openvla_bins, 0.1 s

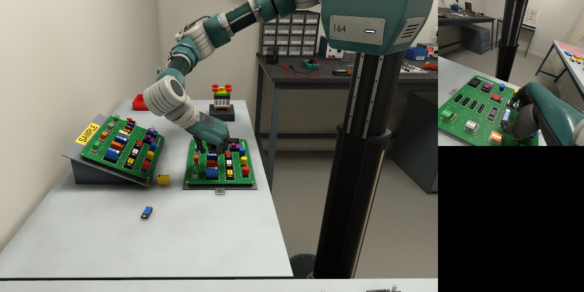R -17 8 878, -1 66 75, 100 0 1, 22, tips 15 21 124, 15 73 126, 6 43 74, -10 40 66, -21 39 59. Base. Camera 456, 1 -90 -44

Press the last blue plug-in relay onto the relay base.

128 128 128 117 128 127 57 128 128 128 128 128 128 128 128 128 128 128 128 128 128 128 128 128 128
